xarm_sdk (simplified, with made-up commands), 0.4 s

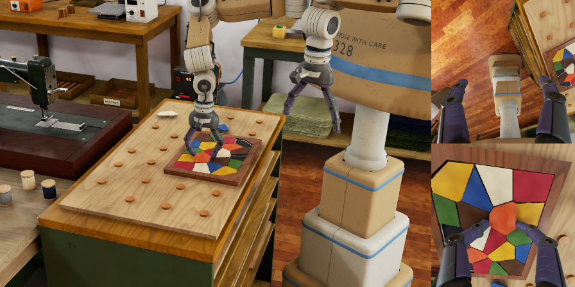R 321 -383 47, 1 -1 -100, 52 -85 1, 48, tips 0 -33 146, 0 32 146. L 346 18 304, 0 0 -100, 0 -100 0, 126, tips 0 75 146, 0 -74 147. Base. Camera 1379 710 853, -64 -63 -45, -71 71 1
right.set_servo_cartesian([321.0, -382.9, 46.8, 179.5, -0.2, 31.7])
right.set_gripper_position(323)
right.move_thumb(0.0, -33.0, 146.0)
right.move_index(0.0, 31.5, 146.2)
left.set_servo_cartesian([346.0, 17.8, 304.4, -179.9, 0.1, 0.0])
left.set_gripper_position(850)
left.move_thumb(0.0, 74.6, 146.0)
left.move_index(0.0, -74.1, 146.5)
base.move(0.0, 0.0, 0.0)

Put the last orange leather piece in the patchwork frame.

right.set_servo_cartesian([321.2, -383.8, 47.0, 179.6, -0.2, 31.7])
right.set_gripper_position(363)
right.move_thumb(0.0, -36.1, 146.0)
right.move_index(0.0, 35.3, 146.2)
left.set_servo_cartesian([346.0, 17.8, 304.4, -179.9, 0.2, 0.0])
